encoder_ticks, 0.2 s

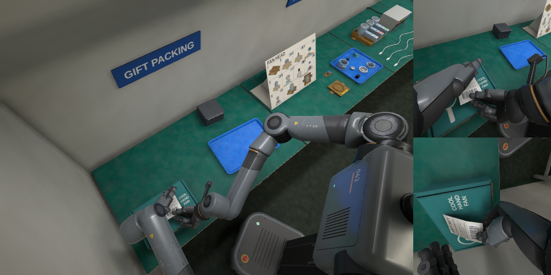R joints 58 15 -93 84 23 -49 -84, 551 164 918, 88 35 -33, -40 16 -90, 0, tips 17 38 123, 24 51 124, 6 51 125, -14 42 57. L joints 35 43 -34 86 86 -81 8, 538 155 978, -62 -24 -74, -70 60 39, 28, tips 58 -103 74, 33 -143 97, 6 -153 102, -22 -144 97. Torso joints 790. Base. Camera 383 272 1838, 21 -45 -87, -89 -46 2
2713,2220,995,3005,2313,1493,1098,0,17,38,123,24,51,124,6,51,125,-14,42,57,2451,2539,1662,3026,3026,1124,2136,28,58,-103,74,33,-143,97,6,-153,102,-22,-144,97,790,0,0,2048

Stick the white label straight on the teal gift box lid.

2723,2237,993,3022,2327,1506,1077,0,16,45,121,24,45,121,6,48,123,-13,42,57,2452,2539,1662,3026,3026,1124,2136,28,58,-104,74,33,-142,96,6,-152,102,-22,-144,98,790,0,0,2048
